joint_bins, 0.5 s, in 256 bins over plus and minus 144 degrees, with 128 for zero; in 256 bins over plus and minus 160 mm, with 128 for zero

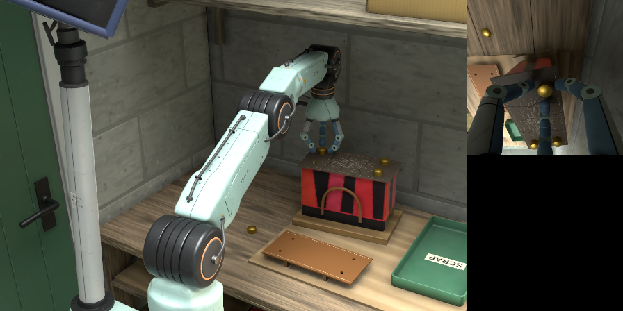R joints -7 57 30 0 87 40, 680 80 209, 1 1 -100, 84 -55 0, 38, tips 0 -27 146, 23 14 146, -24 14 146. Torso joints 308. Base. Camera -788 -693 990, 73 53 -44, 57 -82 -5

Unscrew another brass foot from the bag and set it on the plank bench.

128 128 128 128 128 184 69 128 128 128 128 128 128 128 128 128 128 128 128 128
